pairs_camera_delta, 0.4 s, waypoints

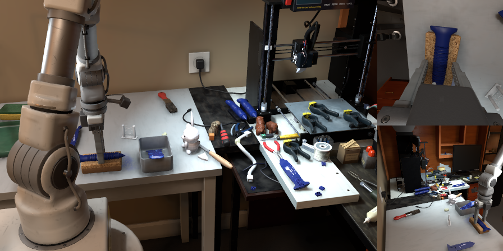R -247 80 1159, 1 87 49, -15 -48 86, 44. Camera 675, -1 -87 -49

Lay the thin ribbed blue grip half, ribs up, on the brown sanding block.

position x=-1 y=-44 z=-25 grip=+36
